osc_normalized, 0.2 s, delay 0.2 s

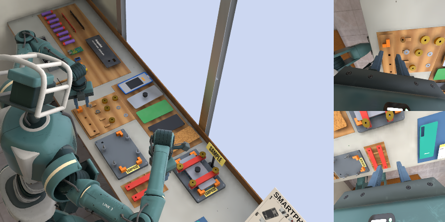R 353 -311 181, 1 -1 -100, -2 -100 1, 40. L 287 228 62, 1 0 -100, 95 -31 1, 34. Base. Camera -154 -991 1545, 39 51 -77, 84 -55 5

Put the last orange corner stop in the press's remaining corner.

[0.000, 0.000, 0.000, 0.000, 0.000, 0.000, 0.27, -0.006, 0.015, -0.037, -0.003, -0.003, 0.072, 0.38, 0.000, 0.000, 0.000]
